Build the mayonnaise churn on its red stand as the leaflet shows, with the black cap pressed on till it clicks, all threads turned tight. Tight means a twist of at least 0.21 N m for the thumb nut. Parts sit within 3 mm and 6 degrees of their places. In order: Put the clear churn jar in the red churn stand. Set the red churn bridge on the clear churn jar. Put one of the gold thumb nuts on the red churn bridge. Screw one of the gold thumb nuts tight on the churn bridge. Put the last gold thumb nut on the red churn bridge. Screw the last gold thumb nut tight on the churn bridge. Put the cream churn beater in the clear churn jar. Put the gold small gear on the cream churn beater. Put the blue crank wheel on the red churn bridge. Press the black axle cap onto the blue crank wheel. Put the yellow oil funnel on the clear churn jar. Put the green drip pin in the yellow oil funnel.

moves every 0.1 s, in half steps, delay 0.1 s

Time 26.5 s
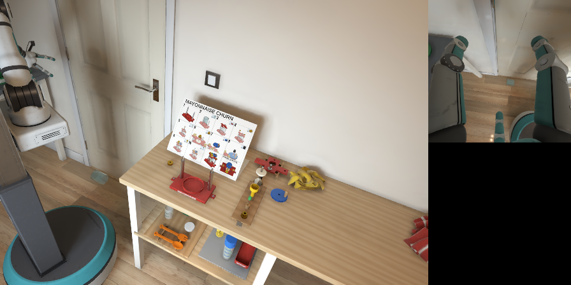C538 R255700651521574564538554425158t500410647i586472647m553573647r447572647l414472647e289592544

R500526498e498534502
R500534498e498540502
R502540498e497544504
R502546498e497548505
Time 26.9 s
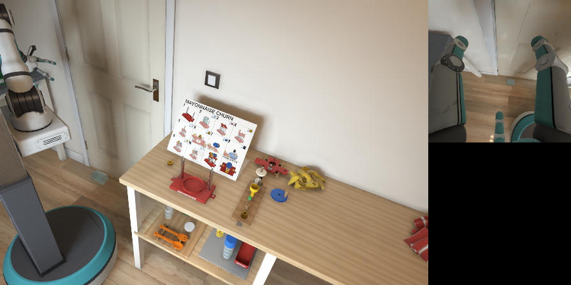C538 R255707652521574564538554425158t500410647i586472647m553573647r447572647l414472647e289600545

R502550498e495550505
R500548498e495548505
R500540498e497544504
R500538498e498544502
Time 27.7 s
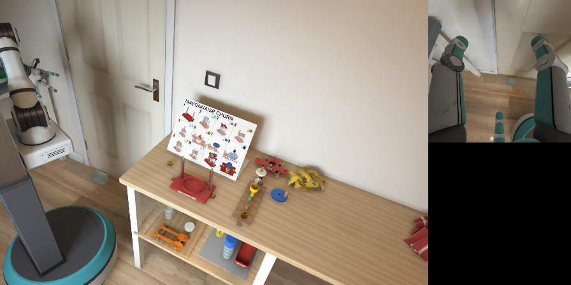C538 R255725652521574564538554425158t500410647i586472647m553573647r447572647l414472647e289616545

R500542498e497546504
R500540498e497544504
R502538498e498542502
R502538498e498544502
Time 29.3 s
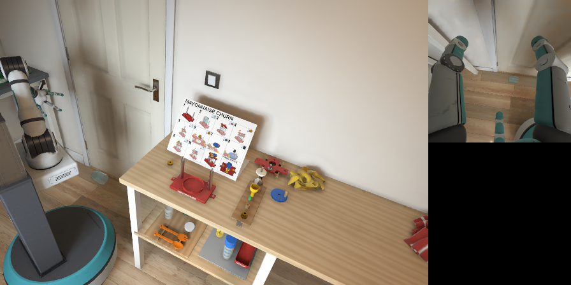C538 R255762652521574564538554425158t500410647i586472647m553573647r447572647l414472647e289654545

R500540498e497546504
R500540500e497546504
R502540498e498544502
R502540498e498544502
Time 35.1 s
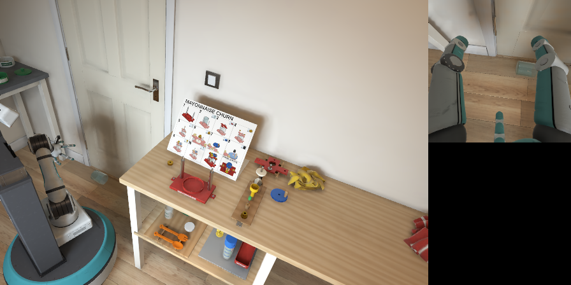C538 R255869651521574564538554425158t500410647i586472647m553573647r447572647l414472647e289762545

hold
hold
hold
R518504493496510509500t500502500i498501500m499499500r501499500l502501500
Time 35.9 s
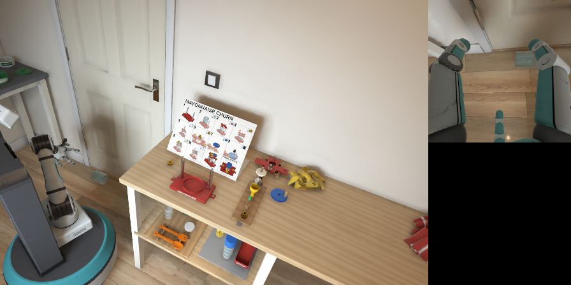C538 R263874649519580556512555417155t500414647i581474648m550569648r450568648l419474648e293761544

R557530489488560549500t500506502i491503502m495492502r506493502l509503502
R555530490490564549500t500501500i500500499m500500499r500500499l500500499
R552530494491568547500t500503501i496501501m497497501r503496501l504501501
R550530496491570545500t500509501i489503502m493491502r507491502l511503502
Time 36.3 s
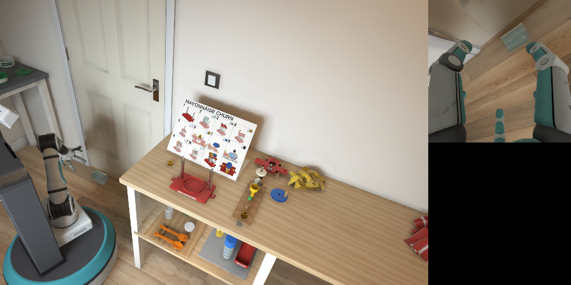C538 R276882646510591541449540424150t500417648i579475648m548567648r452567648l422475648e302760548

R548530495489570545500t500498499i502499499m501502499r498502499l498499499
R545528497490572543500
R544530496488572540500
R541530498486572538500l496499499
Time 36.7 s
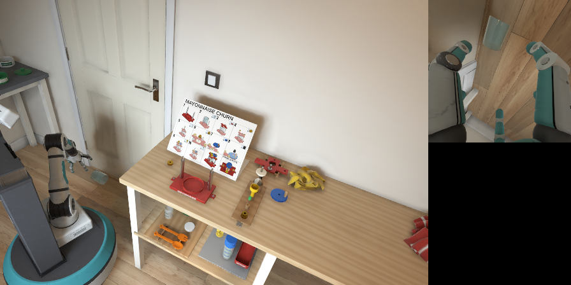C538 R286888645499595531408511462152t500415647i579474647m549567647r451567647l421474647e308762552

R541530500484574538500
R541528500480574537500m501501500
R541530500479572535500
R538528501477570534500
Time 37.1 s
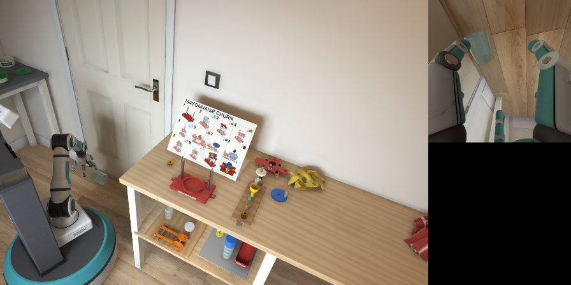C538 R293895645488597522401486509154t500414647i580474647m550569647r450568647l419474647e313764556

R536528501477570536500
R536528503475568536500
R536530503472564537500
R536530505472560537500
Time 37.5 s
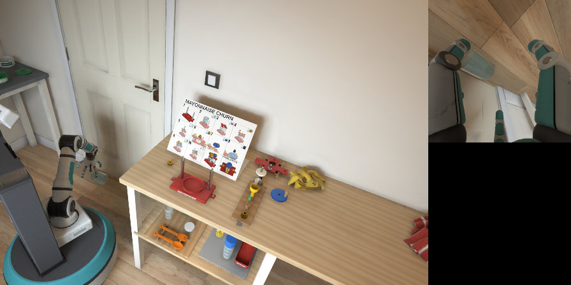C538 R301901645472595514426469560155t500414647i580474647m550569647r450568647l419474647e320770562

R534528505472560537500
R532528504472556539500
R532530504473554542500
R531530506473552544500
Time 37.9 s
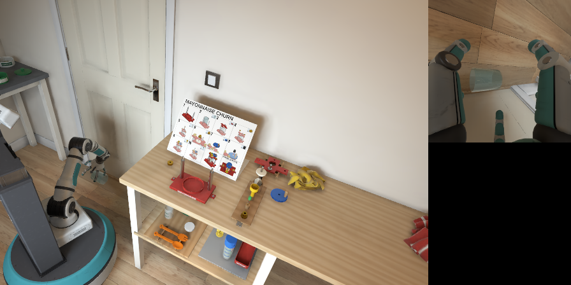C538 R307908646451586512469470590155t500414647i580474647m550569647r450568647l419474647e330778568

R531530506473550544500
R529532506475546544500
R529532508475544546500
R529534510477542546500
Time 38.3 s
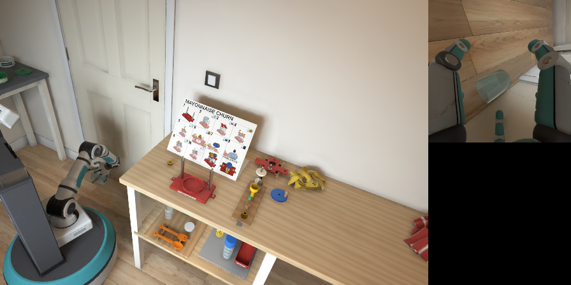C538 R313914648430570517512487598155t500414647i580474647m550569647r450568647l419474647e341790574

R528536512479540547500
R526540513482538547500
R526542515484536548500
R522544521489532547500
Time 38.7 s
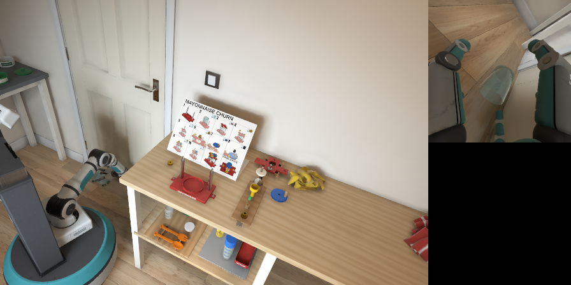C538 R318922651417546531540512591155t500414647i580474647m550569647r450568647l419474647e351806577

R518544524494526542500
R510538522498520532500
R504528519502514523500
R502514511502508513500
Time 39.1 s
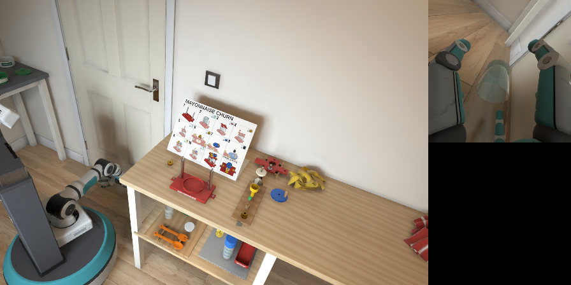C538 R321930657413524544549529582155t500414647i580474647m550569647r450568647l419474647e356827578

hold
hold
hold
R497506505
R493514513
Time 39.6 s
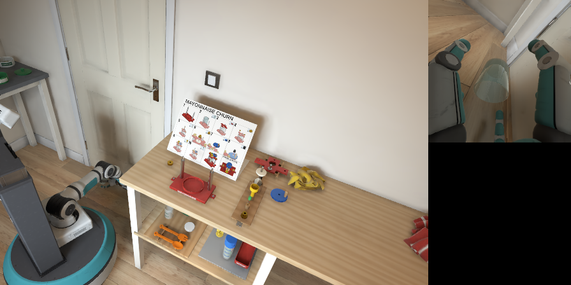C538 R322932658414521546550531581155t500414647i580474647m550569647r450568647l419474647e356833578

R491518515
R491518513
R491518513
R489516514
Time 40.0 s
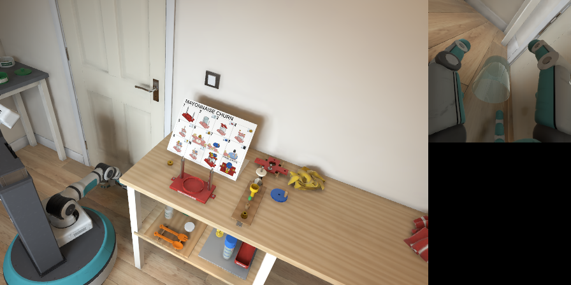C538 R320935660414521546550531581155t500414647i580474647m550569647r450568647l419474647e355838578

R485512515
R483506515
R481502513
R477498512
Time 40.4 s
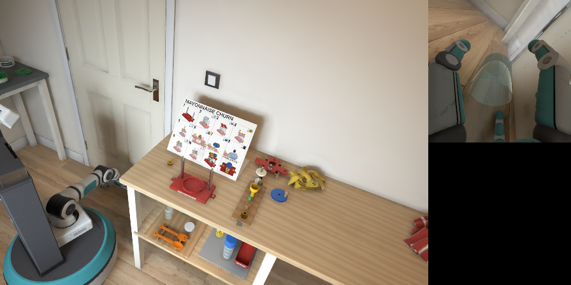C538 R317939664413521546550531581155t500414647i580474647m550569647r450568647l419474647e352843578

R475498511
R477498512
R482498511
R484496509
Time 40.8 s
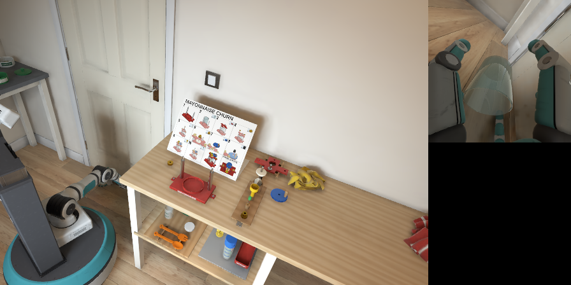C538 R312939666414521546550531581155t500414647i580474647m550569647r450568647l419474647e349844579

R491496504
R496498501
R500498500
Rt500504500i497501500m498498500r502498500l503501500
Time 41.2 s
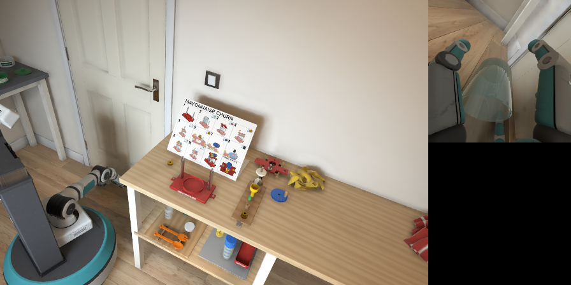C538 R310939667414521546550531581155t500414647i580474647m550569647r450568647l419474647e348844579

Rt500506500i496501500m497496500r503497500l504501500
Ri496501500r503497500l504501500
Rt500503500i496501500m498497500r503497500l504501500
Rt500502500i496501500m498497500r502497500l504501500
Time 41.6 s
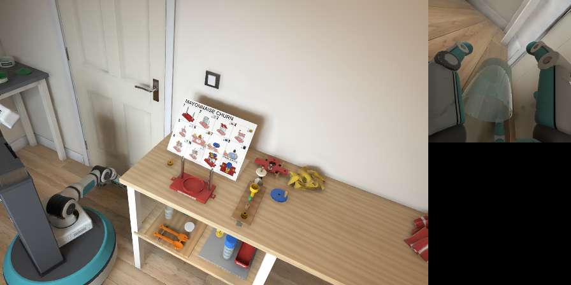C538 R310939667414521546550531581144t500420647i576475647m547565647r453565647l423475647e348844579

Rt500502500i496501500m498497500r502497500l504501500
Rt500502500i496501500m498497500r502497500l504501500
Rt500503500i496502500m498497500r502497500l504502500
Rt500503500i496502500m498497500r499501500l499500500
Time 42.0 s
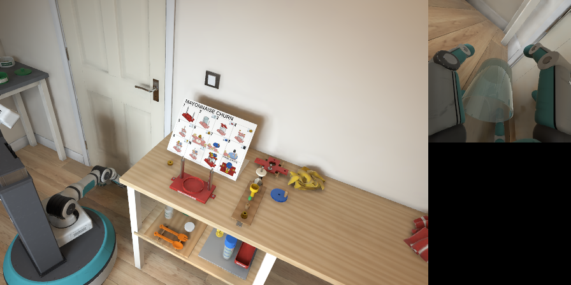C538 R310939667414521546550531581137t500423647i571477647m545562647r456562647l428476647e348844579

Rt500503500i496502500m498497500
Rt500503500i496501500m498497500l498500500
Rt500503500i496501500m498497500
Rt500503500i496501500m498497500
Rt500503500i496501500m498497500
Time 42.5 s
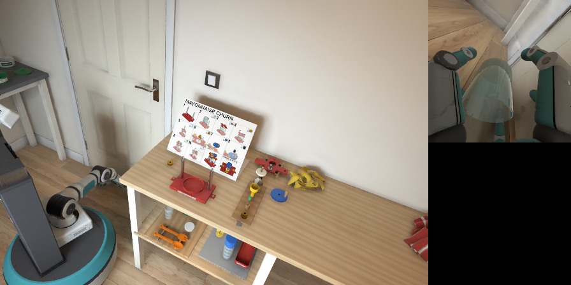C538 R310939667414521546550531581131t500429647i565479647m541557647r454563647l426476647e348844579

Ri496501500m498496500
Rt500502500i496501500m498496500
Rt500502500i496502500m497496500
Rt500502500i496502500m497497500
Rt500502500i495502500m497497500
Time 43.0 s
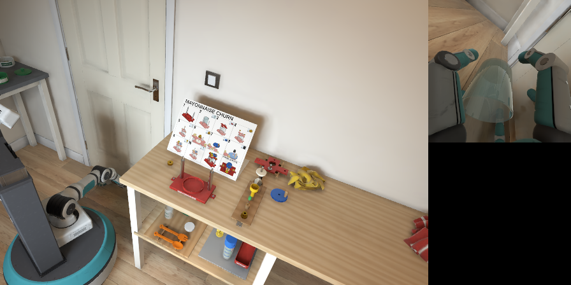C538 R310939667414521546550531581125t500432647i560481647m538552647r454563647l426476647e348844579

Rt500502500i495501500m497496500
Rt500502500i495501500m497496500
Rt500502500i495501500m497496500
Rt500502500i495502500m497496500
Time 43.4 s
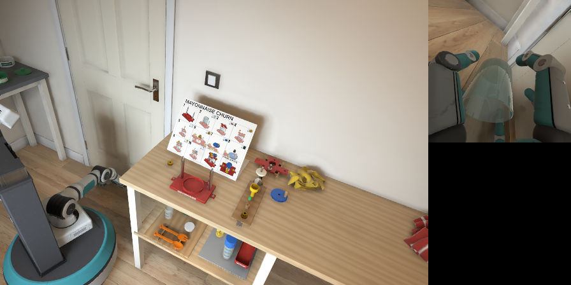C538 R310939667414521546550531581119t500434647i553483647m534548647r454563647l426476647e348844579

Rt500502500i495502500m497496500
Rt500502500i495502500m497496500
Rt500502500i495502500m497496500
Rt500502500i495502500m497496500
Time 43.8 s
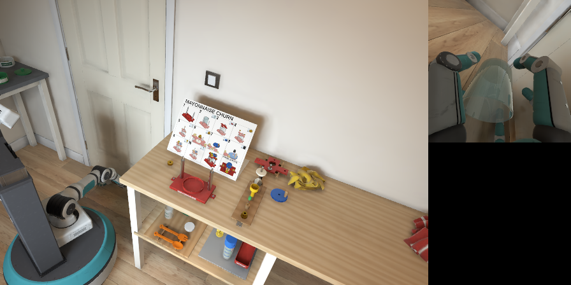C538 R310939667414521546550531581114t500436647i548484647m532544647r454563647l426476647e348844579

Rt500502500i495501500m497496500
Rt500502500i495501500m497496500
Rt500502500i495501500m497496500
Rt500502500i495502500m497496500
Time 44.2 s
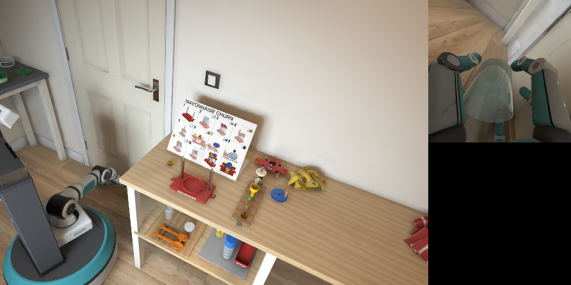C538 R310939667414521546550531581109t500439647i542486647m528538647r454563647l426476647e348844579

Rt500504500i495502500m497496500
Rt500505500i495502500m497495500
Rt500505500i495502500m497495500
Rt500505500i495502500m497495500
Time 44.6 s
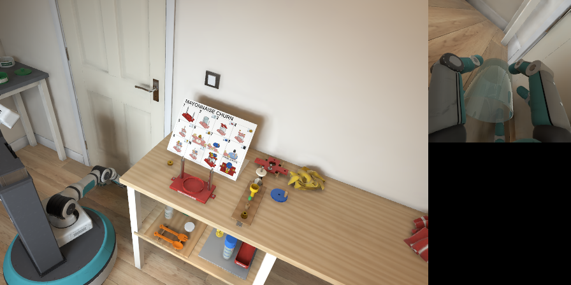C538 R310939667414521546550531581101t500444647i536488647m524533647r454563647l426476647e348844579

Rt500505500i495502500m497496500
Rt500505500i495502500m496496500
Rt500505500i495501500m496496500
Rt500505500i495501500m497495500
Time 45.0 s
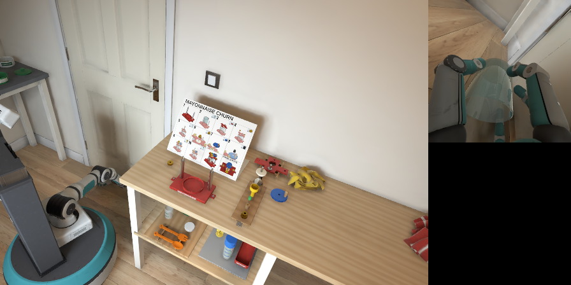C538 R310939667414521546550531581093t500450647i530490647m520528647r454563647l426476647e348844579

Rt500505500i495501500m497495500
Rt500505500i495502500m497495500
Rt500505500i495502500m499499500
Rt500505500i495502500
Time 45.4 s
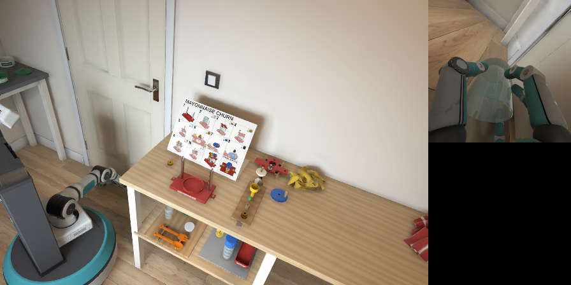C538 R310939667414521546550531581086t500456647i525492647m518524647r454563647l426476647e348844579

Rt500505500i494502500m500501499
Rt500505500i494502500
Rt500505500i494502500
Rt500505500i494502499
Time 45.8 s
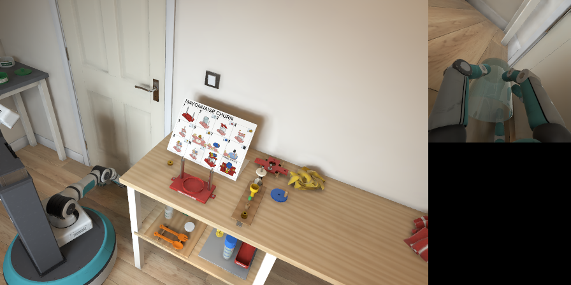C538 R310939667414521546550531581082t500463647i519494648m519525647r454563647l426476647e348844579

Rt500505500i499500499
Rt500505500
Rt500505500
Rt500503499i493502497m497497499r503496501l505502501
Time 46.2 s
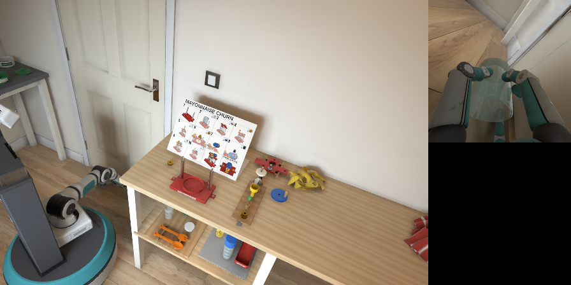C538 R310939667414521546550531581078t500468647i519494647m519525647r454563647l426476647e348844579

Rt500509496i483505491m491488494r510486502l517506502
R500500500t500516492i475508484m485480488r517476501l528509501
R500502500t500518491i473509482m484478486r519473500l532510500
Rm485480487
